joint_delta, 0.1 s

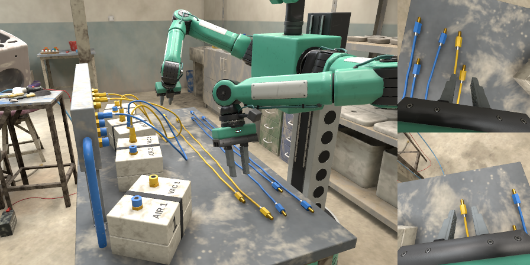R joints 118 33 -131 112 -89 92 -20, 530 -285 886, 0 -58 -82, -100 -1 1, 30. L joints 105 68 -110 113 -101 97 -45, 514 448 884, -1 34 -94, 100 3 0, 28. Torso joints 533. Base. Camera 853 1073 1270, -32 -88 -36, -94 34 -1

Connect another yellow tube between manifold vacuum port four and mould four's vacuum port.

R494497499495497498503500 L496497498498497498498500 B500500500
